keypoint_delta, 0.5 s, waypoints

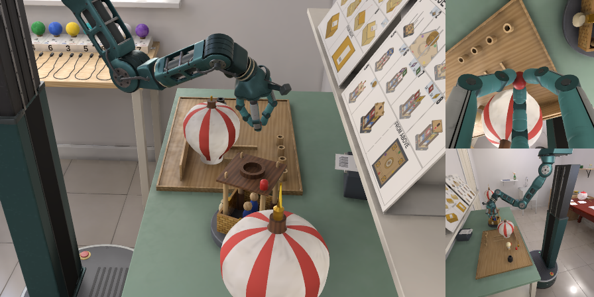R 96 636 1103, 17 98 9, -88 19 -43, 12, tips 0 -14 152, 12 7 152, -13 7 152. Base. Camera 838, 0 54 84, 100 -1 0

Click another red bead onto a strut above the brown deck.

R431462321487503495508499505t500510495i487493493m513493493 B500500500
